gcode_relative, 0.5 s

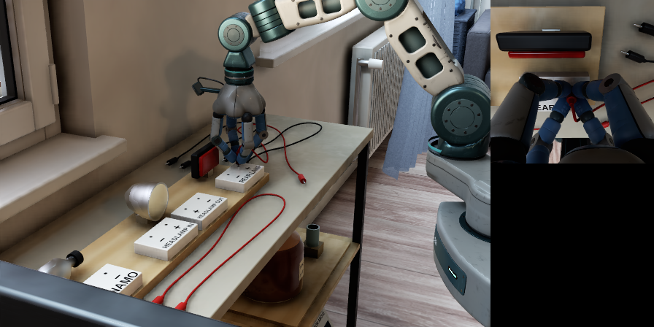R 528 -280 68, 0 0 -100, -94 -35 0, 8, tips 0 -15 156, 13 0 155, 0 12 155, -13 0 156. Base. Camera 517 1042 576, 0 -93 -37, -100 0 0

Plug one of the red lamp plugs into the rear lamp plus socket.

G91 G1 X0.1 Y-0.3 Z-14.6 A0.0 B0.0 C0.0 S0.0
M100 (thumb) 0.0 2.4 -1.4
M100 (index) -2.5 0.0 -2.2
M100 (middle) 0.0 -3.4 -2.2
M100 (ring) 3.4 0.0 -2.1
